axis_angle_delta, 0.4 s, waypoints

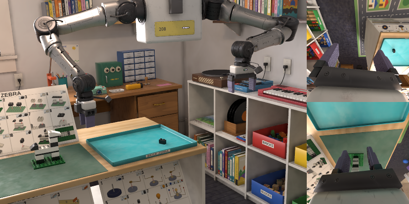R 262 -484 932, 0 0 -100, 96 28 0, 46. L 393 192 1039, 0 0 -100, 0 -100 0, 94. Base. Camera 1779 -664 1379, -93 29 -24, 31 95 -4

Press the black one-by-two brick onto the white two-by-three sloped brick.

right position: -0.1 14.5 -3.3; rotation: 0.04 0.00 1.00 7.8
